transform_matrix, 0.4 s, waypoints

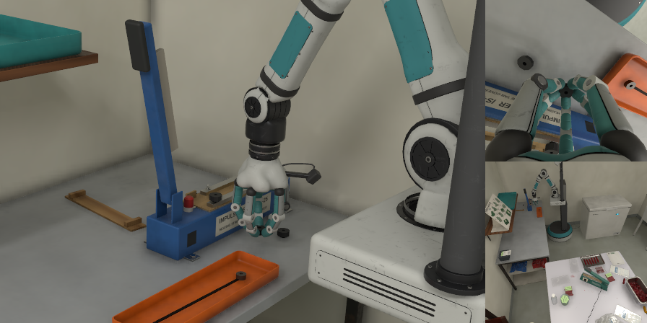R 456 -36 849, 0 0 -100, 40 92 0, 19, tips 0 -17 146, 16 -4 146, 10 15 146, -11 14 146, -16 -6 146. Base. Camera -454 1107 1498, 61 -72 -33, -75 -66 5
matrix: -0.917 0.400 -0.002 0.456 0.400 0.917 -0.003 -0.036 0.000 -0.003 -1.000 0.849; gripper: 0.019; thumb: 0.000 -0.017 0.146; index: 0.016 -0.004 0.146; middle: 0.010 0.015 0.146; ring: -0.011 0.014 0.146; little: -0.016 -0.006 0.146
base: 0.000 0.000 0.000

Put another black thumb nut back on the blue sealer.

matrix: -0.942 -0.335 0.002 0.507 -0.335 0.942 -0.003 -0.039 -0.001 -0.004 -1.000 0.912; gripper: 0.005; thumb: 0.000 -0.003 0.138; index: -0.004 0.002 0.134; middle: -0.002 -0.002 0.134; ring: 0.002 -0.003 0.134; little: 0.002 0.001 0.134
